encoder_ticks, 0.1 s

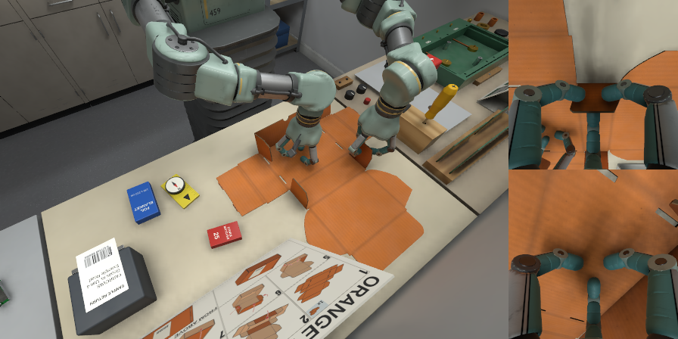R joints 89 12 -106 83 -115 88 46, 521 -19 2, 0 0 -100, -100 0 0, 29, tips 0 -22 132, 20 11 132, -19 12 132. L joints 84 16 -87 59 -130 107 39, 626 120 46, 0 0 -100, 86 50 0, 24, tips 0 20 132, 17 -10 132, -17 -10 132. Torso joints 359. Base. Camera 807 -365 578, -46 30 -84, 54 84 1
3061,2181,840,2996,741,3045,2575,29,0,-22,132,20,11,132,-19,12,132,3004,2230,1058,2720,574,3262,2495,24,0,20,132,17,-10,132,-17,-10,132,359,0,0,2048

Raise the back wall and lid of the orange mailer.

3037,2176,833,2977,732,3028,2572,30,0,-23,132,21,11,133,-20,12,133,3003,2224,1058,2706,576,3260,2488,19,0,17,130,12,-7,129,-11,-7,129,359,0,0,2048
